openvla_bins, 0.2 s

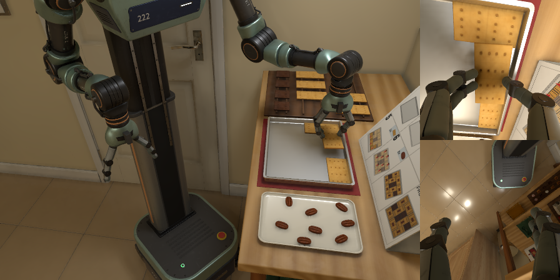R -228 68 950, 6 78 62, 77 -44 47, 126, tips 0 -75 146, 12 74 147, -12 74 147. L 391 -25 1069, 6 78 62, 99 2 -12, 39, tips 0 29 145, 12 -28 147, -12 -28 146. Base. Camera 728, -6 -78 -62

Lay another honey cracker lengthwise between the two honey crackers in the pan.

128 128 128 128 128 128 255 128 128 128 128 128 128 128 128 128 125 133 124 130 137 135 49 128 128 128 128 128 128 128 128 128 128 128 128
